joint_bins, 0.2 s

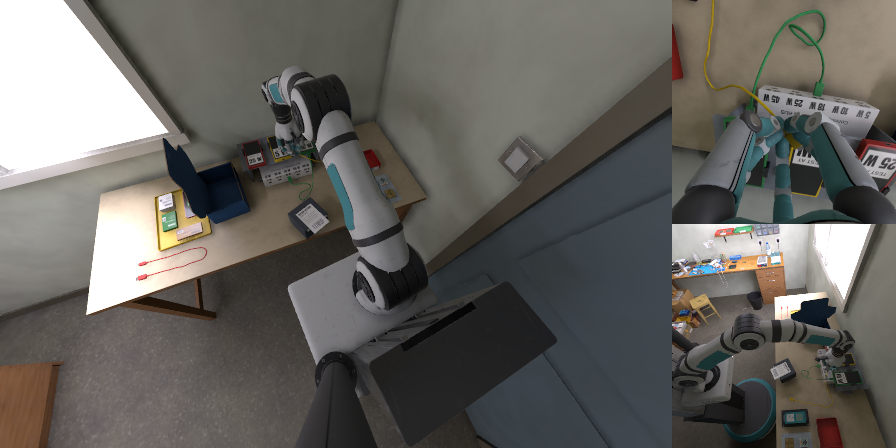R joints -1 53 67 -4 65 -36, 719 -3 992, -8 -7 -99, 76 64 -11, 17, tips 0 -12 145, 11 -3 144, 13 13 145, -13 14 145, -10 -3 144. Torso joints 766. Base. Camera 1 159 1692, 41 -21 -89, -44 -90 0

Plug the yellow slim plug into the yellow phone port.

126 136 118 128 131 130 22 128 128 128 128 128 128 128 128 128 128 128 128 128 128 128 128 128 128 128
